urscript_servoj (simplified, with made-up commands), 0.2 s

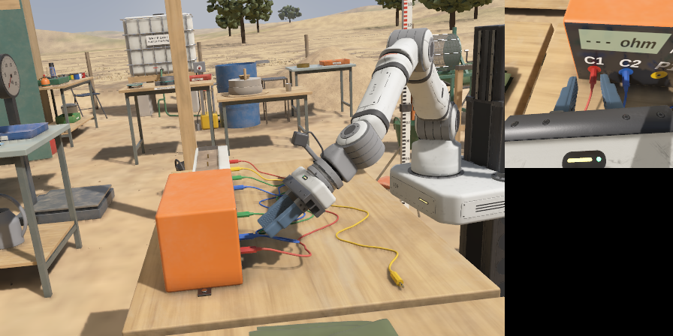R joints -45 50 69 -70 38 -88, 719 479 96, 82 1 -57, 4 -100 3, 33. Torso joints 370. Camera 898 1251 431, -19 -94 -27, -97 22 -8
servoj([-0.7862, 0.8704, 1.2053, -1.2177, 0.6571, -1.5391])
rq_move(180)
set_torso([0.370])

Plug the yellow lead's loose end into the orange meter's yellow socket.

servoj([-0.7796, 0.7715, 1.3416, -1.2534, 0.5090, -1.6124])
